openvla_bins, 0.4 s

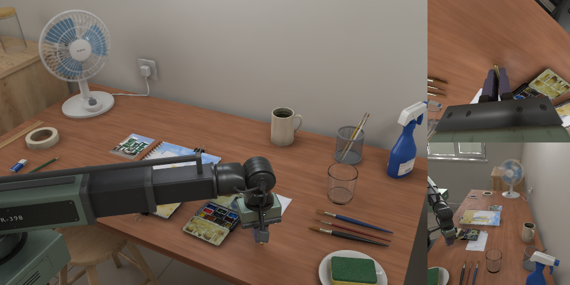R 113 225 1077, 6 83 56, -98 16 -12, 7. Camera 839, -6 -83 -56

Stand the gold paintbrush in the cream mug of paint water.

126 101 110 128 128 128 13
